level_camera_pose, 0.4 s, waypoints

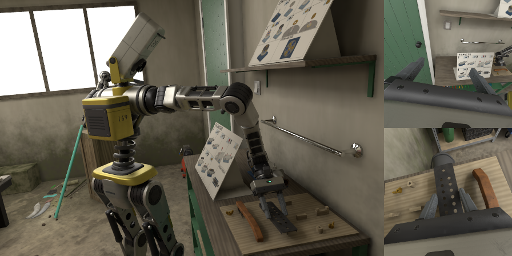R 251 497 764, 10 76 -64, -99 1 -15, 52. L -322 33 1514, 95 30 1, -4 14 -99, 110. Base. Camera 552, -2 21 98, 100 9 0
R563624441510576436401501485052 L419508628595530501496514401110 B500500500

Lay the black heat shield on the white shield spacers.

R579607456510579439401501485042
